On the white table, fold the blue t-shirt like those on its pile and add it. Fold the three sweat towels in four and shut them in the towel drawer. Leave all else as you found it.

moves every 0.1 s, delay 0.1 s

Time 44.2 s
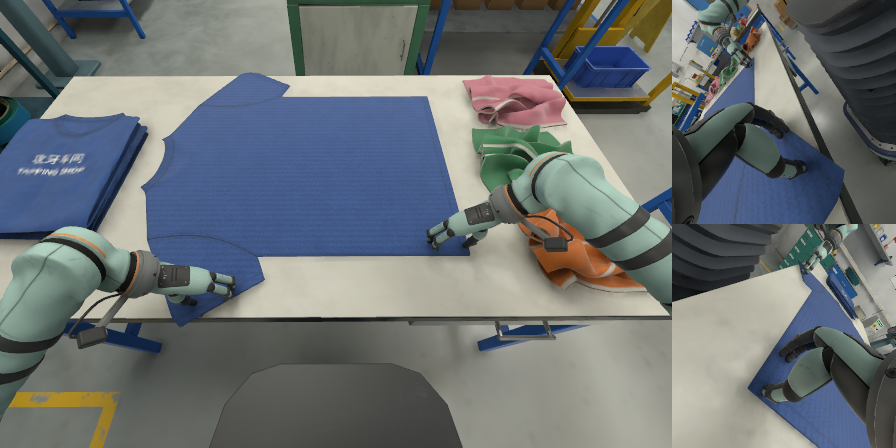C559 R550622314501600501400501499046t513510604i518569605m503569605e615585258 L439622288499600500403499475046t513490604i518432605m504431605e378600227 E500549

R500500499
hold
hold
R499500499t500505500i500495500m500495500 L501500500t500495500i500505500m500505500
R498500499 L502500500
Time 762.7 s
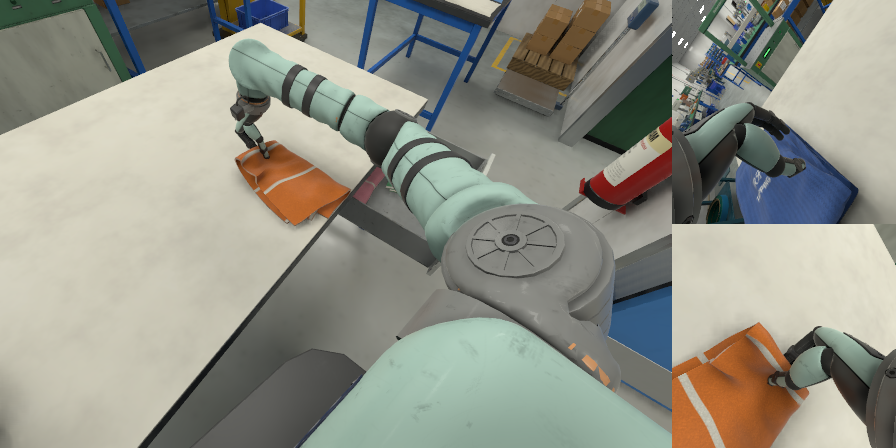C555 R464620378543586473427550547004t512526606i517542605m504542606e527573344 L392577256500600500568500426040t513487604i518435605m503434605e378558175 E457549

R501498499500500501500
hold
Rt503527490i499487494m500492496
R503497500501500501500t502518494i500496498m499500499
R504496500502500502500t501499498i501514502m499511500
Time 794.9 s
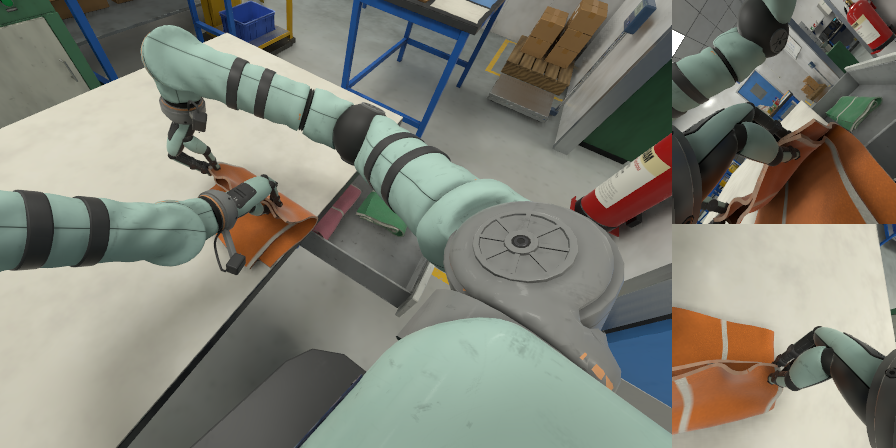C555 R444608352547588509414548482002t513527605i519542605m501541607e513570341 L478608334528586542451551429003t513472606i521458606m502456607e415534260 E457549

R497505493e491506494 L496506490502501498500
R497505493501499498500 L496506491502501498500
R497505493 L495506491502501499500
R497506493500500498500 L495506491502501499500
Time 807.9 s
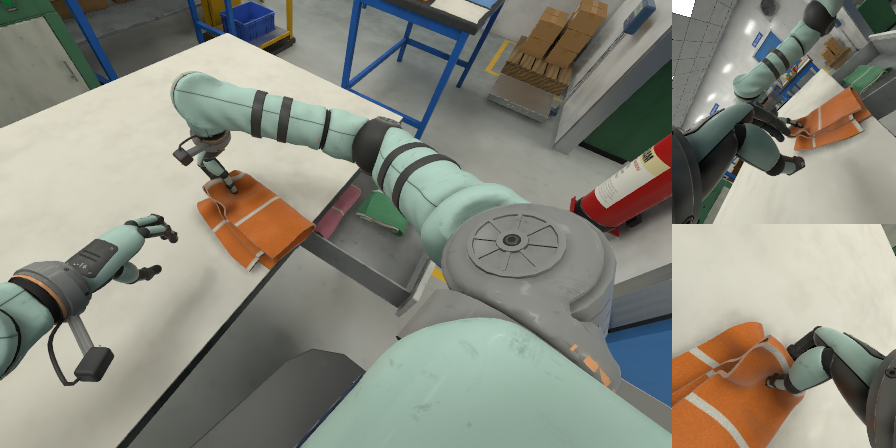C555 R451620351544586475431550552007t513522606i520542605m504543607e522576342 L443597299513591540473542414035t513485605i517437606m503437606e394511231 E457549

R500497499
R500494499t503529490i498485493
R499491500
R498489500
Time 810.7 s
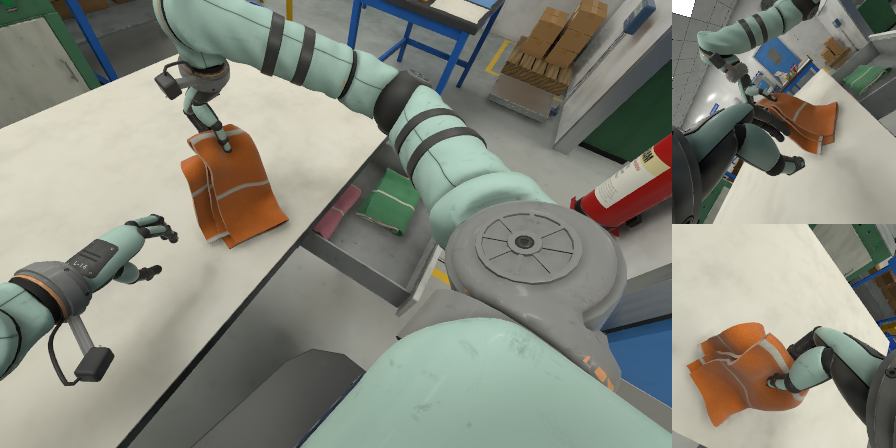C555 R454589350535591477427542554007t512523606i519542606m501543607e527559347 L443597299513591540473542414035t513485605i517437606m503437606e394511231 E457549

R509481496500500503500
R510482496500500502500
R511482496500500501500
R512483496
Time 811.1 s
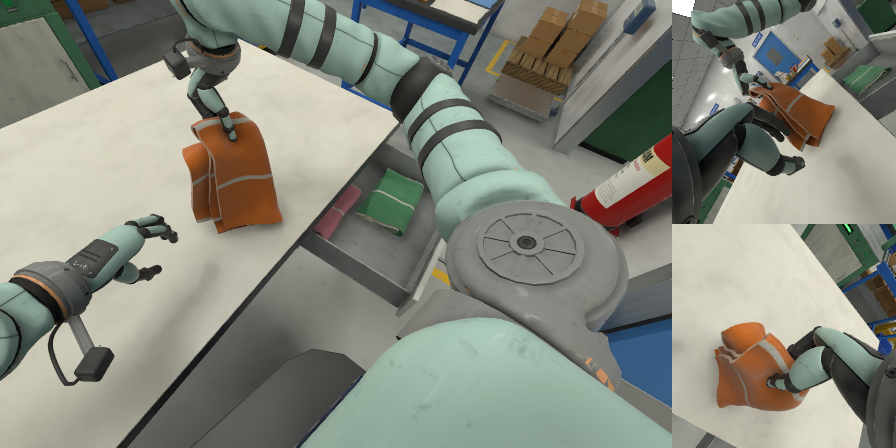C555 R458581348531592478425538555007t512523606i519543606m501543607e533554348 L443597299513591540473542414035t513485605i517437606m503437606e394511231 E457549

R513484495500499500500
R515485494500498500500e510495500
R517486495
R517488495
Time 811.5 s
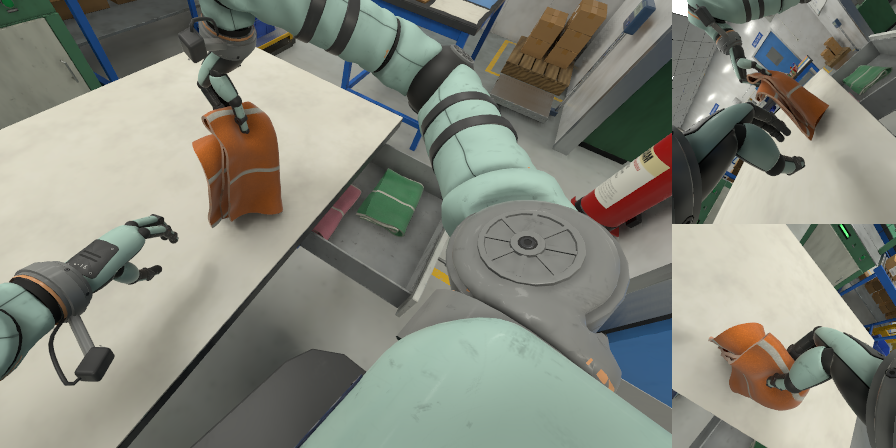C555 R464575347531593479424537553007t512523606i519543606m501543607e538551349 L443597299513591540473542414035t513485605i517437606m503437606e394511232 E457549

R515490495500499499500
R512492496
R508493497500499500500
R504496498
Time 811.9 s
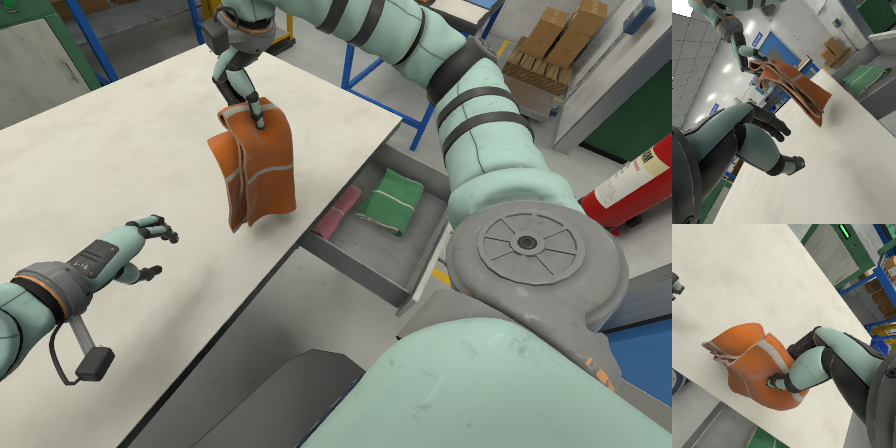C555 R470572346531593479424538552007t512523606i519543606m501543607e544547349 L443597299513591540473542414035t513485605i517437606m503437606e394511232 E457549

hold
hold
R500498498
hold
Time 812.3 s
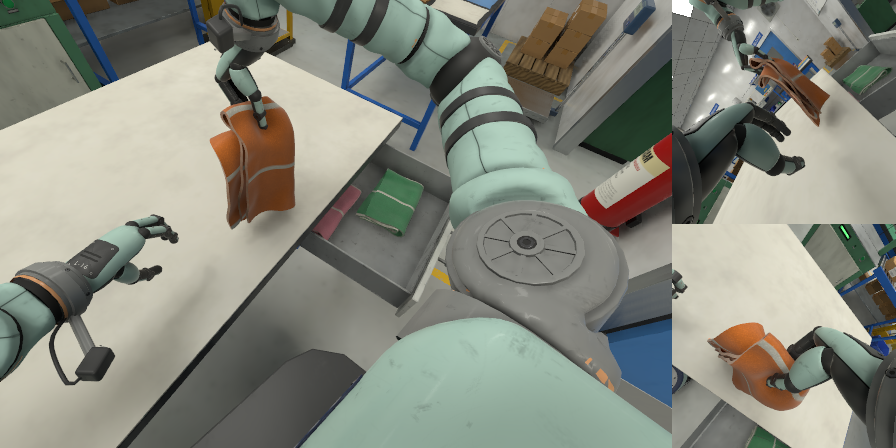C555 R471572345531593479423538552007t512523606i519543606m501543607e545547348 L443597299513591540473542413035t513485605i517437606m503437606e394511232 E457549

hold
hold
hold
B496500499
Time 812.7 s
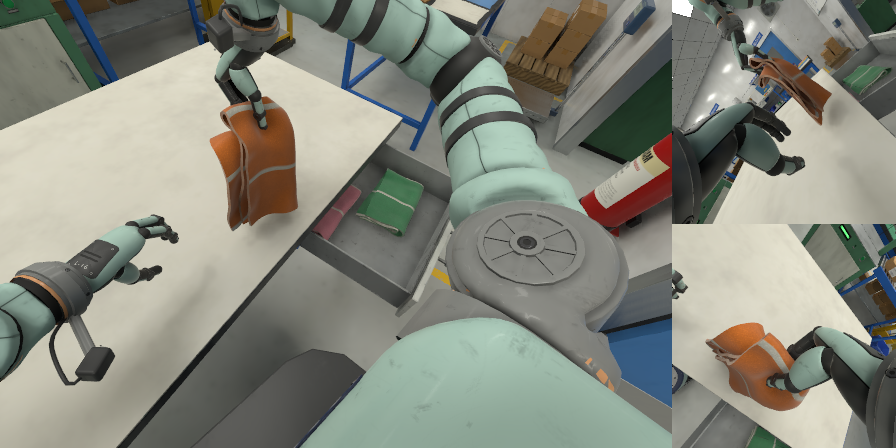C555 R471572345531593479423538552007t512523606i519543606m501543607e545547349 L443597299513591540473542414035t513485605i517437606m503437606e394511232 E457549

B484500497
B469501494
L505496494501500501500 B457501492
B449501490
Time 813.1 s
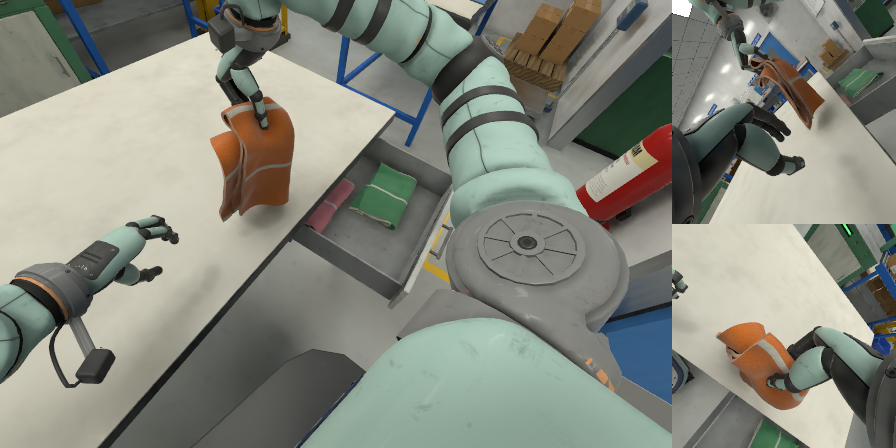C556 R472572344532592478424538552007t512523606i519543606m501543607e545546348 L444598298513591540473542413035t513485605i517437606m503437606e395510231 E457549

B445501489
B447501490
B454501491
B465501493
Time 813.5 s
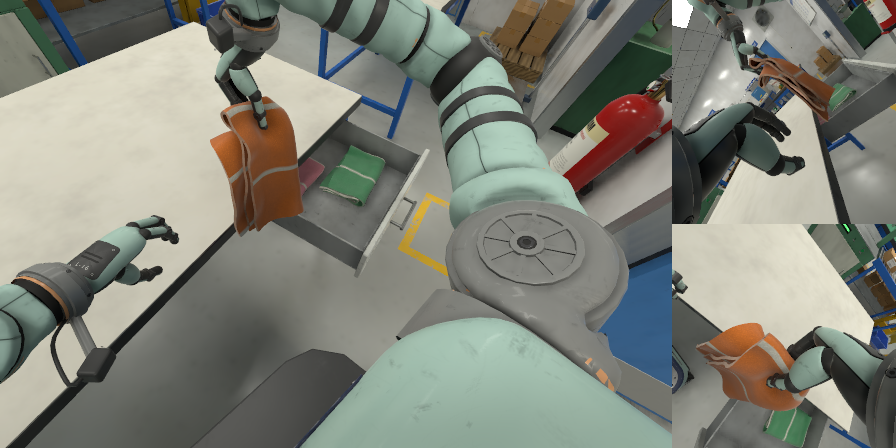C555 R470571346531593479423538552007t512523606i519543606m501543607e542547352 L443597300512591541473543414035t513485605i517437606m503437606e391511234 E457549

L497500501 B479500496
hold
hold
hold
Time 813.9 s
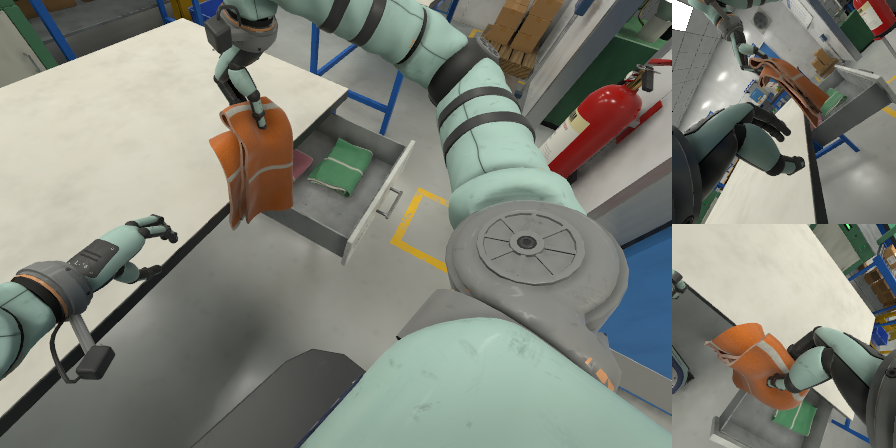C555 R470572346531593479423538552007t512523606i519543606m501543607e543547350 L442597300512591541473542414035t513485605i517437606m503437606e393512233 E457549

hold
hold
hold
hold
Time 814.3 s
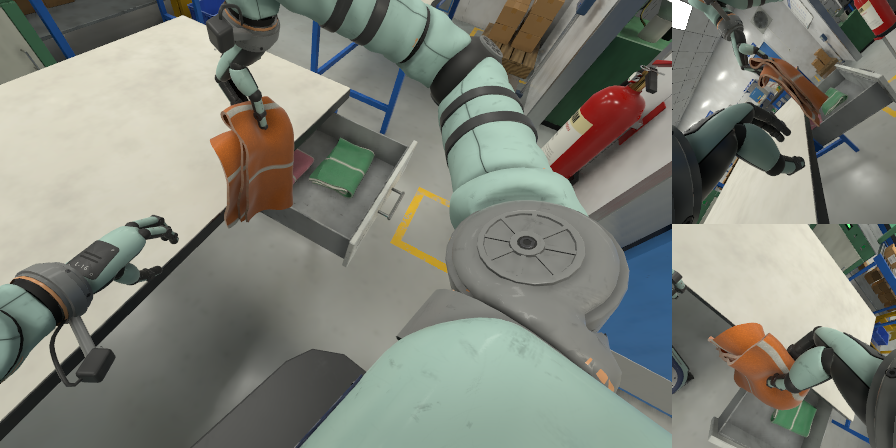C555 R471571345531593479423538552007t512523606i519543606m501543607e545547348 L443597299512591541473542414035t513485605i517437606m503437606e394511232 E457549

hold
hold
hold
hold
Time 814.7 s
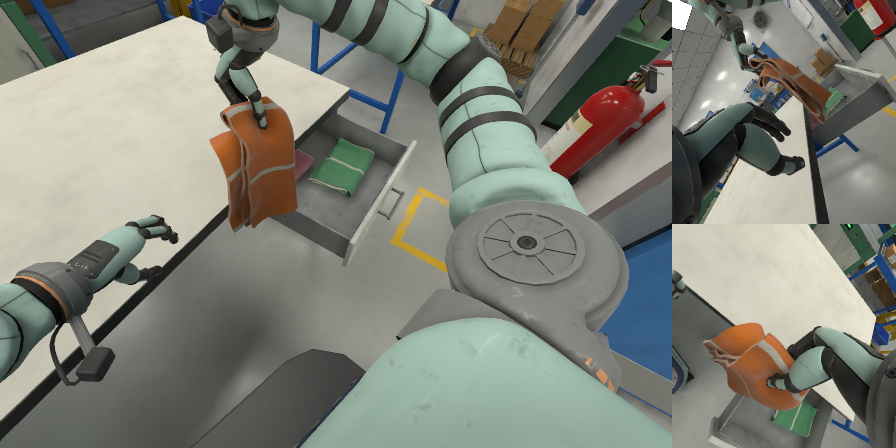C555 R471572345532592479423538552007t512523606i519543606m501543607e545547348 L443597299513591540473542414035t513485605i517437606m503437606e394511232 E457549

hold
hold
hold
hold
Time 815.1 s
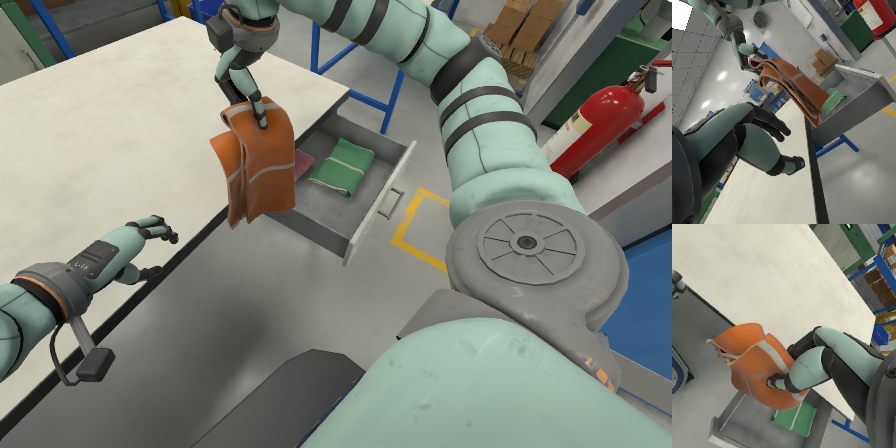C555 R471572345531593479423538552007t512523606i519543606m501543607e545547349 L443597299512591541473542414035t513485605i517437606m503437606e394511232 E457549

hold
hold
hold
hold
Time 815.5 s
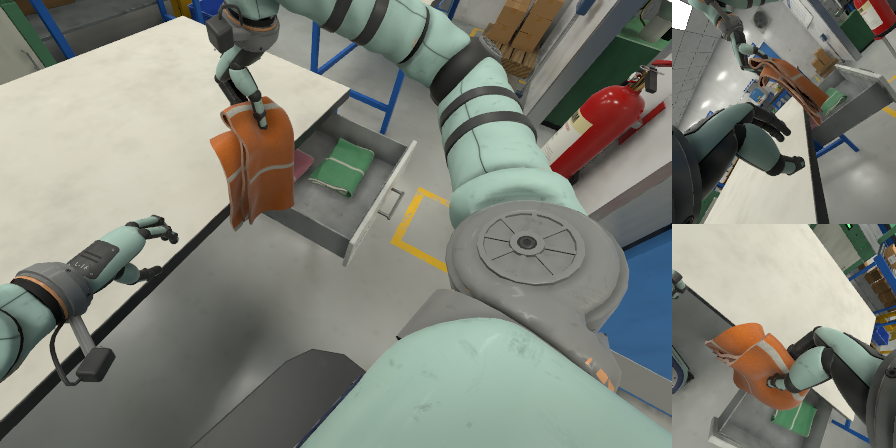C555 R471572345531593479423538552007t512523606i519543606m501543607e545547348 L443597299512591540473542414035t513485605i517437606m503437606e394511232 E457549

hold
hold
hold
hold
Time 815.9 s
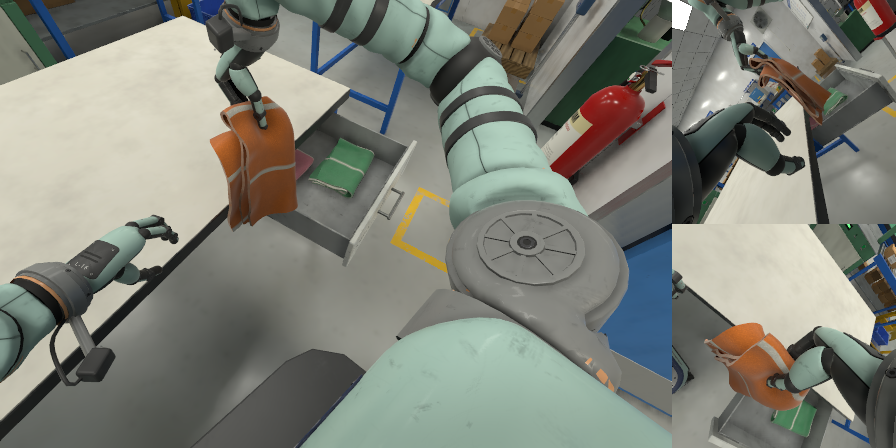C555 R471572345531593479423538552007t512523606i519543606m501543607e545547348 L443597299512591540473542414035t513485605i517437606m503437606e394511232 E457549

hold
hold
hold
hold
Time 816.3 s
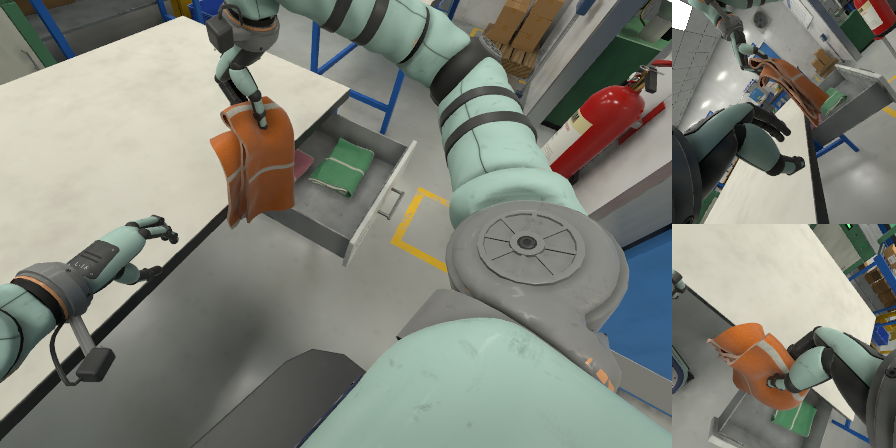C555 R471572345531593479423538552007t512523606i519543606m501543607e545547348 L443597299512591540473542414035t513485605i517437606m503437606e394511232 E457549

hold
hold
hold
hold
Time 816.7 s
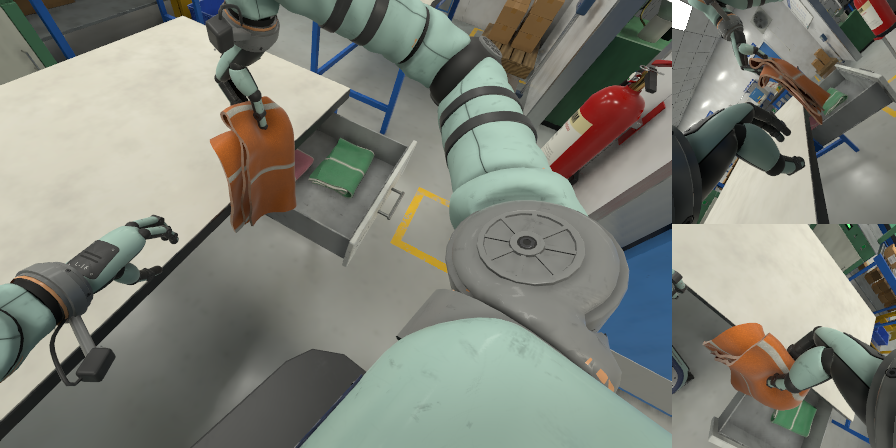C555 R471572345531593479423538552007t512523606i519543606m501543607e545547348 L443597299512591540473542414035t513485605i517437606m503437606e394511232 E457549

hold
hold
hold
hold
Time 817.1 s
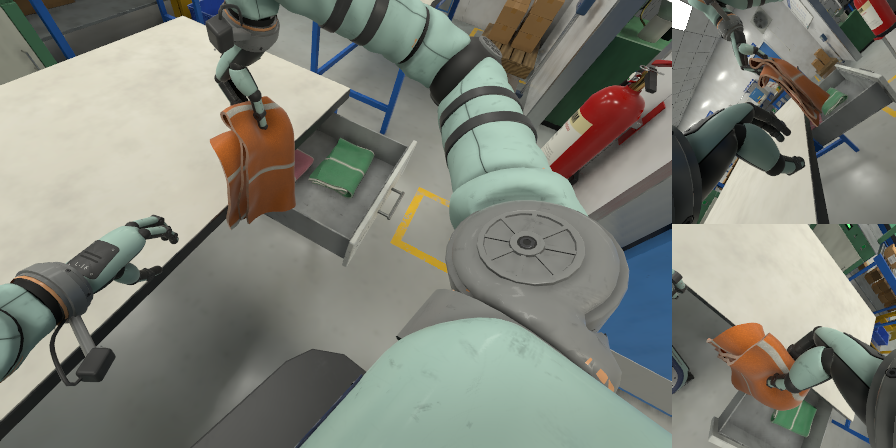C555 R471572345531593479423538552007t512523606i519543606m501543607e545547348 L443597299512591540473542414035t513485605i517437606m503437606e394511232 E457549

hold
hold
hold
hold
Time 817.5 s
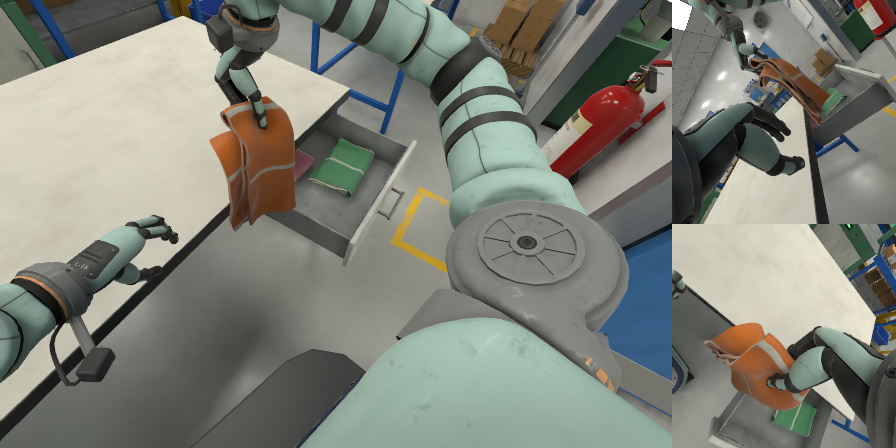C555 R471572345531593479423538552007t512523606i519543606m501543607e545547348 L443597299512591540473542414035t513485605i517437606m503437606e394511232 E457549

hold
hold
hold
hold
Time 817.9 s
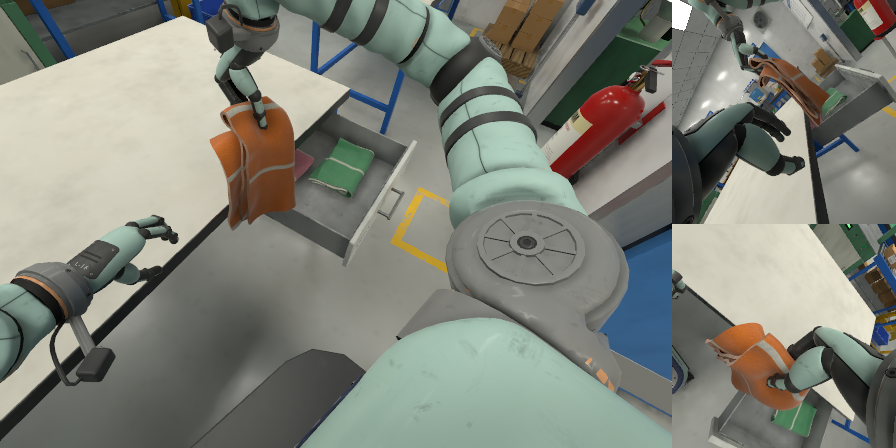C555 R471572345531593479423538552007t512523606i519543606m501543607e545547348 L443597299512591540473542414035t513485605i517437606m503437606e394511232 E457549

hold
R501498499
R504499501
R508500505499500499500
R512501508499499498500
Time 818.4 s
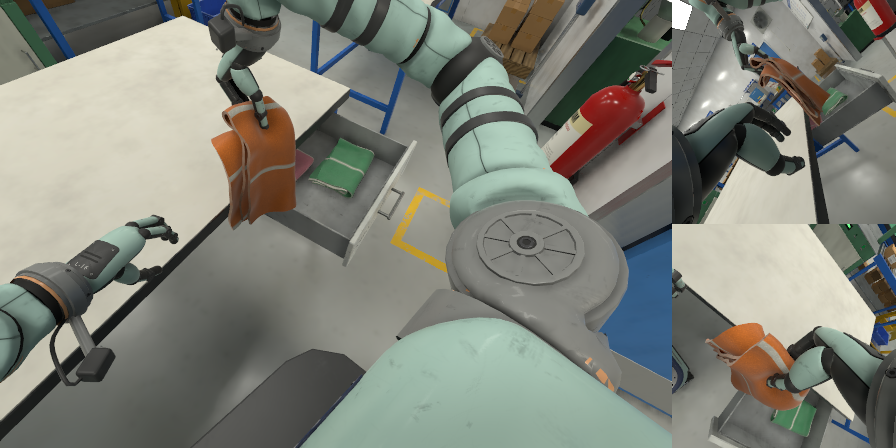C555 R472572346531593479423538552007t512523606i519543606m501543607e546547348 L443597299512591540473542414035t513485605i517437606m503437606e394511232 E457549

R515503511499499498500
R519503512498499497500
R521504512498499497500
R522504512498499497500
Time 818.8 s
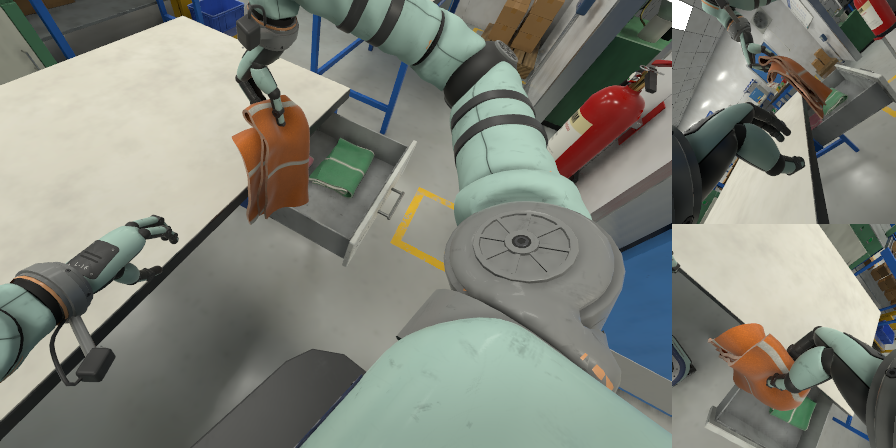C555 R478574351535591477424542550007t512523606i519543606m501543607e551547348 L443597299512591540473542414035t513485605i517437606m503437606e394511232 E457549

R522503511498499496500
R522503510498499496500e512503497
R521504508498499497500
R522504507499499497500
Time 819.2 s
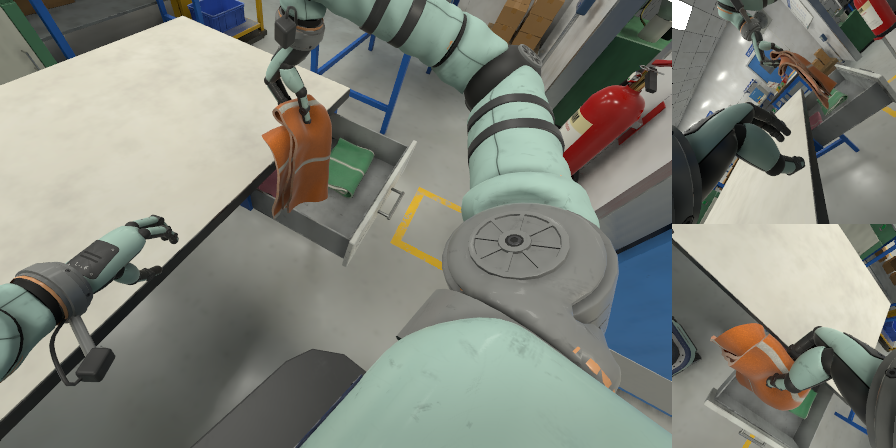C555 R488576356540588474426547547007t512523606i519542606m501542607e558547346 L443597299512591541473542414035t513485605i517437606m503437606e394511232 E457549

R522503506499499497500
R523502504499499497500
R524502503499499497500
R525502502499499498500
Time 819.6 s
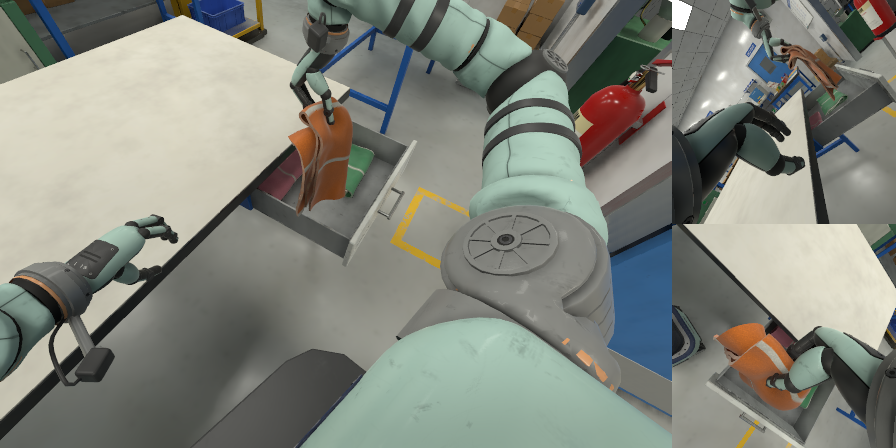C555 R499578360543586473427551545007t512523606i519542606m501542607e566546343 L443597299512591540473542414035t513485605i517437606m503437606e394511232 E457549

R526502501499499498500
R526502500499499497500
R527502499499499497500e518493490
R527502498499499498500e518492488
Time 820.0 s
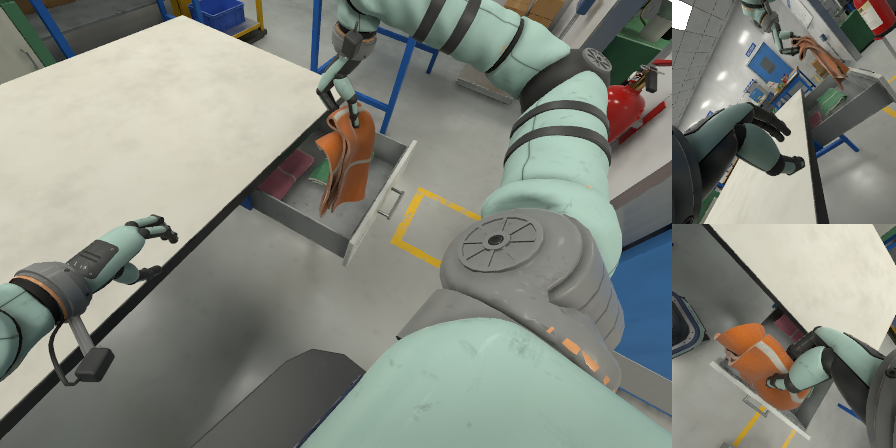C555 R510580361546584473428554543007t512523606i519542606m501542607e575542338 L443597299512591540473542414035t513485605i517437606m503437606e394511232 E457549

R527503498498499498500
R526503497498499497500
R525503496
R524504494499499498500
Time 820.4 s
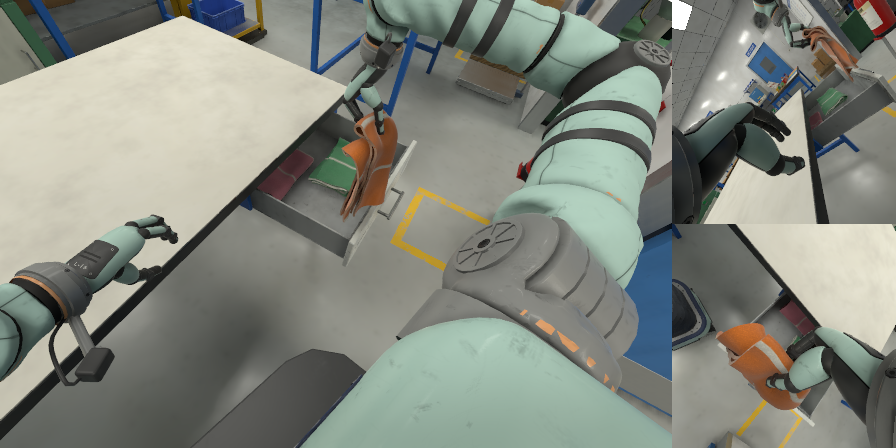C555 R523582360550582472429557540007t512523606i519542605m501542606e585532330 L443597299512591540473542414035t513485605i517437606m503437606e394511232 E457549

R523506493499499498500
R524509492499499498500
R525511491499500498500
R524513491
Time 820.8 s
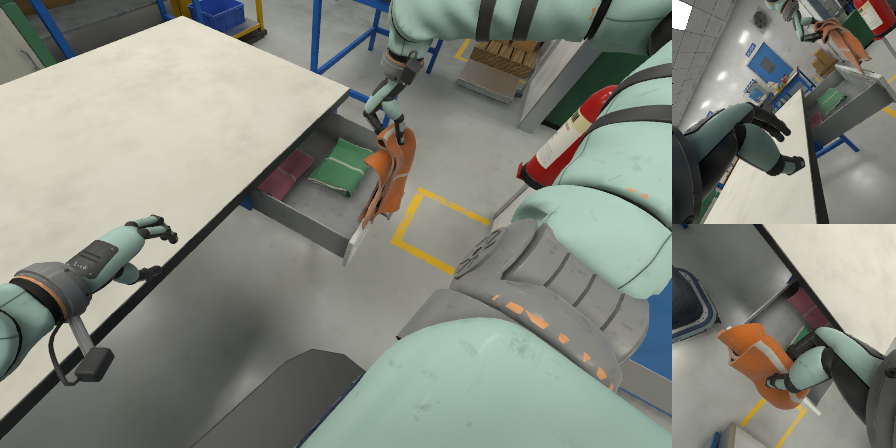C555 R532586359552580471430560539007t512522606i519542605m501542606e583514322 L443597299512591541473542414035t513485605i517437606m503437606e394511232 E457549

R521515493
R514515495499500499500
R505514497499500498500
R497513500
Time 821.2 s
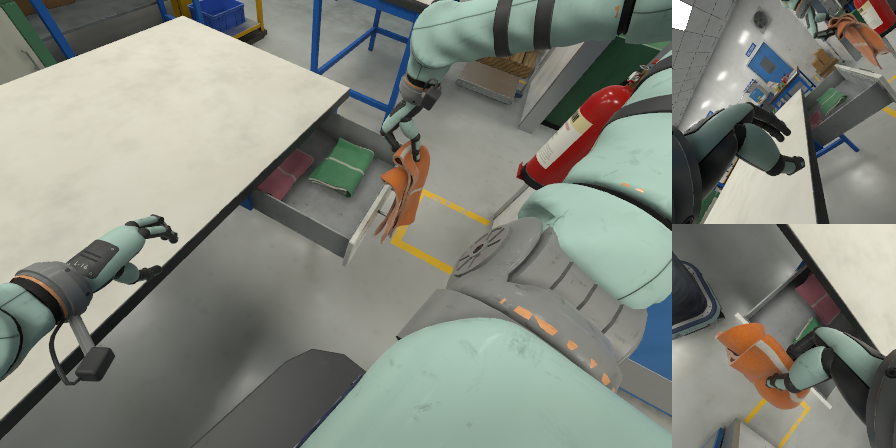C555 R541593356553579470431561538007t512522606i519542605m501542606e583509318 L443597300512591540473542414035t513485605i517437606m503437606e394511232 E457549

R492513503
R487513506
R483513508
R481512510
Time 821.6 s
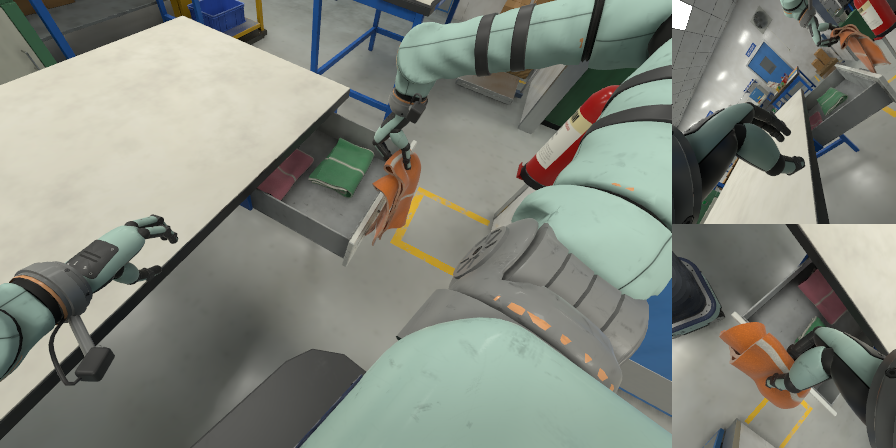C555 R538600358554579469431562538007t512522606i519542605m501542606e585520325 L443597299512591540473542414035t513485605i517437606m503437606e394511232 E457549

R480511510
R481508509
R484504506
R491501502
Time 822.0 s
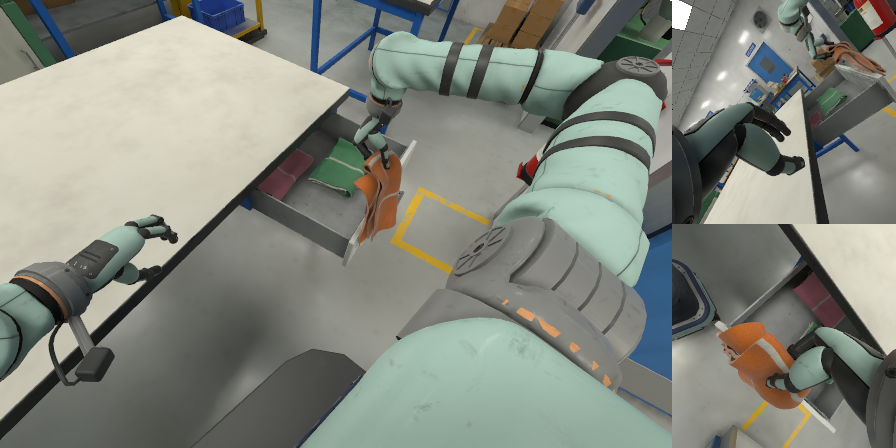C555 R529605363554579469431562538007t512522606i519542605m501542606e584542332 L443597299512591540473542414035t513485605i517437606m503437606e394511231 E457549

hold
hold
hold
hold
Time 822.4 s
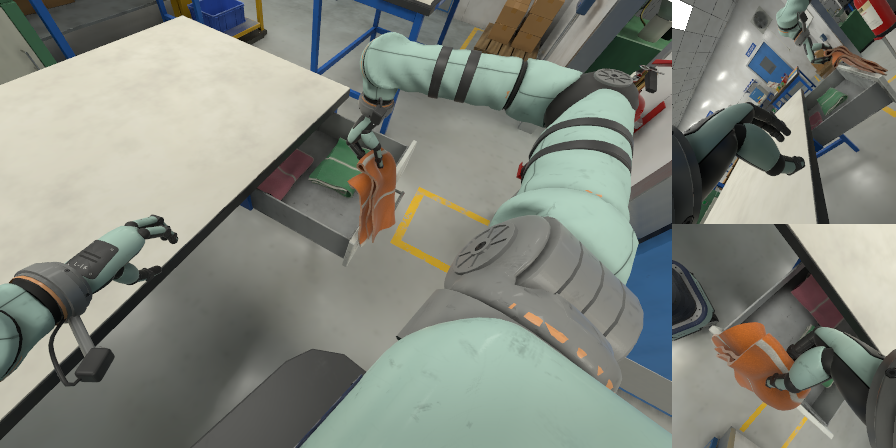C555 R527606364554579470431562538007t512522606i519542605m501542606e583545334 L443597299512591541473542414035t513485605i517437606m503437606e394511232 E457549

hold
hold
hold
R498501500
R495504501
